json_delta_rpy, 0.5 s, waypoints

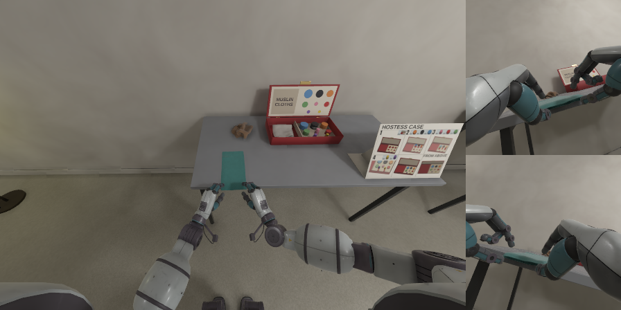R 530 -59 18, 73 48 -49, 55 0 83, 17, tips 21 32 153, 22 85 155, 9 54 93. L 527 57 13, 74 -46 -49, -55 -1 -83, 17, tips 21 -32 153, 23 -84 155, 9 -55 93. Base. Head 0 48. Camera 125 0 733, 67 0 -74, 0 -100 0

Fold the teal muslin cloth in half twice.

{"right": {"position": {"x": 14.8, "y": 0.4, "z": -18.4}, "rotation": {"roll": 0.0, "pitch": -4.2, "yaw": 0.0}, "thumb": {"thumb_x": 0.2, "thumb_y": -0.2, "thumb_z": 0.0}, "index": {"index_x": -0.1, "index_y": -0.2, "index_z": 0.0}, "middle": {"middle_x": 0.0, "middle_y": 0.3, "middle_z": -0.2}}, "left": {"position": {"x": 16.1, "y": 2.1, "z": -19.3}, "rotation": {"roll": 0.1, "pitch": -2.8, "yaw": 0.1}, "thumb": {"thumb_x": 0.1, "thumb_y": -0.1, "thumb_z": 0.0}, "index": {"index_x": -0.7, "index_y": -0.1, "index_z": 0.0}, "middle": {"middle_x": -0.1, "middle_y": 0.9, "middle_z": -0.7}}, "base": {"forward": 0.0, "left": -0.2, "turn_left": 0.0}, "head": {"pan": 0.1, "tilt": 0.0}}
